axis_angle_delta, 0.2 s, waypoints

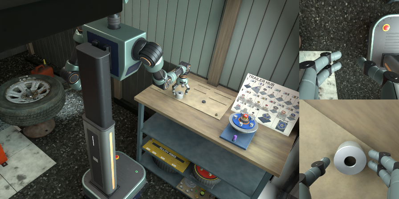R 565 -190 893, 0 1 -100, -63 78 0, 72, tips 0 -45 146, 12 44 147, -12 44 147. L 104 331 659, -2 12 -99, -8 -99 -12, 30, tips 0 24 145, 12 -23 147, -12 -23 147. Base. Camera -849 -892 2028, 64 45 -62, 61 -79 6

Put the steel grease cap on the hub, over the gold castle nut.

right position: 0.0 0.0 -0.6; rotation: 0.42 -0.90 0.08 0.1; gripper: 7.3; thumb: 0.0 0.0 0.0; index: 0.0 0.0 0.0; middle: 0.0 0.0 0.0
left position: 0.0 0.0 0.0; rotation: 0.94 0.34 0.00 0.1; gripper: 3.0; thumb: 0.0 0.0 0.0; index: 0.0 0.0 0.0; middle: 0.0 0.0 0.0
base: 0.0 0.0 0.0
